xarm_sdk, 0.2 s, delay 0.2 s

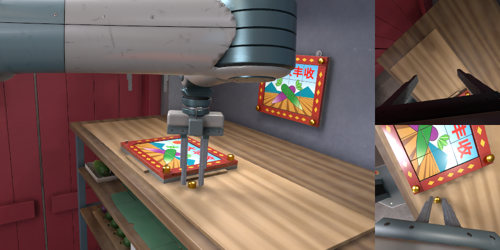R 553 -135 31, 0 0 -100, 90 -44 0, 30. L 649 435 172, 0 -1 -100, 89 -45 1, 128. Base. Camera 190 -777 350, 46 86 -24, 89 -46 4
right.set_servo_cartesian([552.8, -134.6, 30.5, 179.9, -0.2, 63.6])
right.set_gripper_position(202)
left.set_servo_cartesian([649.4, 435.4, 172.3, 179.6, 0.2, 63.3])
left.set_gripper_position(849)
base.move(0.0, 0.0, 0.0)

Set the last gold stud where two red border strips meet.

right.set_servo_cartesian([553.1, -134.8, 24.0, 180.0, -0.1, 63.6])
right.set_gripper_position(3)
left.set_servo_cartesian([649.3, 435.4, 172.3, 179.6, 0.1, 63.3])
left.set_gripper_position(850)
